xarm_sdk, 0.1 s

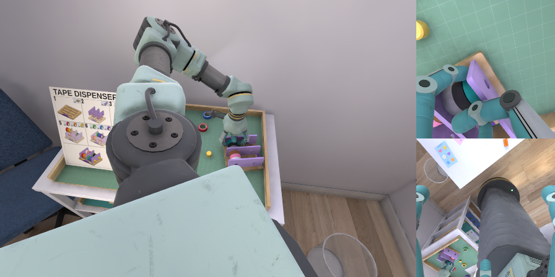R 333 -332 543, 0 0 -100, -99 11 0, 142, tips 0 -82 147, 71 41 147, -71 41 147. L 329 500 54, 1 5 -100, 29 95 5, 44, tips 0 -28 103, 28 -14 147, -27 -15 147. Base. Head 68 51. Camera 52 71 686, 23 58 -78, 93 -37 0
right.set_servo_cartesian([333.4, -331.6, 543.4, 179.7, 0.0, -96.1])
right.set_gripper_position(850)
right.move_thumb(0.0, -81.8, 146.7)
right.move_index(70.7, 40.8, 146.7)
right.move_middle(-70.8, 40.8, 146.7)
left.set_servo_cartesian([328.5, 499.8, 53.7, 177.1, 0.0, 162.9])
left.set_gripper_position(265)
left.move_thumb(0.0, -28.3, 102.6)
left.move_index(27.9, -14.0, 147.5)
left.move_middle(-26.9, -15.2, 147.3)
base.move(0.0, 0.0, 0.0)
head.move(68.2, 51.1)

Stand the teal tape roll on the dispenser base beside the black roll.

right.set_servo_cartesian([333.4, -331.6, 543.4, 179.7, 0.1, -96.1])
right.move_index(70.7, 40.8, 146.8)
right.move_middle(-70.7, 40.8, 146.8)
left.set_servo_cartesian([328.7, 499.7, 53.8, 177.1, 0.0, 162.9])
left.set_gripper_position(259)
left.move_thumb(0.0, -28.3, 102.7)
left.move_index(28.2, -14.8, 147.3)
left.move_middle(-27.1, -16.1, 147.0)
